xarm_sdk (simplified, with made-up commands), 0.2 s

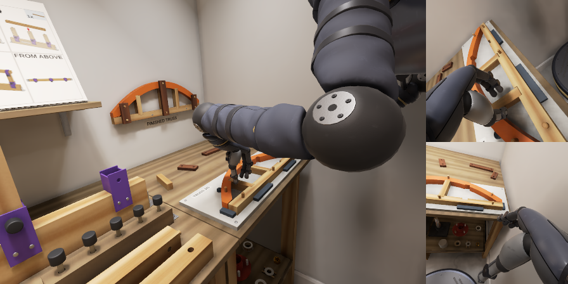R 267 37 131, -16 34 -93, 86 51 4, 96, tips 15 -12 123, 21 106 124, 4 106 125, -13 107 122, -28 104 102. L 184 417 54, 1 0 -100, -77 64 -1, 28, tips 15 -26 125, 24 -69 125, 6 -68 126, -10 -41 57, -22 -41 51. Camera -374 466 327, 96 4 -28, 2 -100 -7
right.set_servo_cartesian([267.4, 36.6, 130.6, 177.3, -22.0, 121.7])
right.set_gripper_position(850)
right.move_thumb(15.0, -12.0, 123.1)
right.move_index(21.1, 105.7, 124.2)
right.move_middle(4.0, 106.3, 125.3)
right.move_ring(-12.5, 106.7, 121.6)
right.move_little(-28.2, 104.4, 102.2)
left.set_servo_cartesian([183.9, 416.8, 54.1, -179.5, 0.1, -129.7])
left.set_gripper_position(246)
left.move_thumb(14.8, -25.7, 124.8)
left.move_index(23.8, -68.9, 125.1)
left.move_middle(6.1, -67.9, 125.8)
left.move_ring(-10.1, -41.5, 56.7)
left.move_little(-21.9, -41.3, 51.4)

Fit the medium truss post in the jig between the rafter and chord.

right.set_servo_cartesian([267.6, 36.6, 130.5, 177.3, -22.0, 121.7])
left.set_servo_cartesian([192.5, 446.0, 82.0, -179.4, 1.5, -131.2])
left.set_gripper_position(349)
left.move_thumb(14.8, -19.3, 124.7)
left.move_index(23.8, -73.3, 125.8)
left.move_middle(6.0, -74.0, 125.8)
left.move_ring(-10.1, -40.5, 63.7)
left.move_little(-20.9, -39.3, 57.4)
